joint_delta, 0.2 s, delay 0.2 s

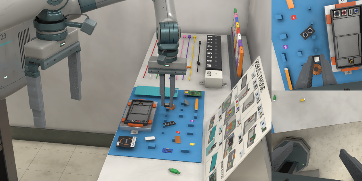R joints 120 54 -93 106 -66 106 -125, 523 -323 314, 0 0 -100, 0 -100 0, 128. L joints 109 49 -119 115 94 -71 -11, 548 273 48, 1 0 -100, -96 -28 -1, 19. Torso joints 620. Base. Camera 1047 -1011 768, -39 81 -44, 90 43 -1

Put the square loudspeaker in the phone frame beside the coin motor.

R500499500498500501499500 L533563489699459482640492 T499 B500500500
